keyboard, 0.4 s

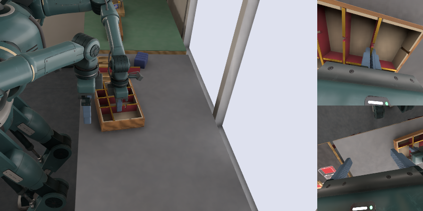R -150 668 793, 0 100 0, -14 0 99, 110. L -74 882 1056, 0 100 0, 28 0 -96, 4. Base. Camera 918, 6 63 78, 99 -10 0

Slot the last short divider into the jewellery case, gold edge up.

L> r2 z22
